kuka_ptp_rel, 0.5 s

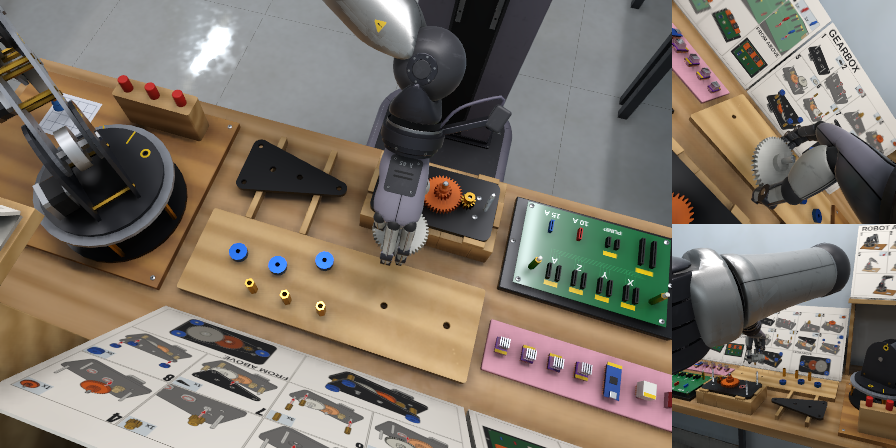R joints 104 31 64 101 -120 -58 82, 557 -26 115, 0 1 -100, 100 3 0, 63, tips 13 2 105, 20 78 106, 5 77 105, -8 35 48. Torso joints 728. Base. Camera 809 -19 661, -39 -14 -91, -31 95 -2

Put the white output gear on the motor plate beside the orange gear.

PTP_REL {A1 0.14, A2 4.48, A3 -2.35, A4 15.55, A5 -7.74, A6 -5.67, A7 11.25}
GRIP(48.9)
SET_ring({ring_x 0.0, ring_y 1.0, ring_z -0.7})
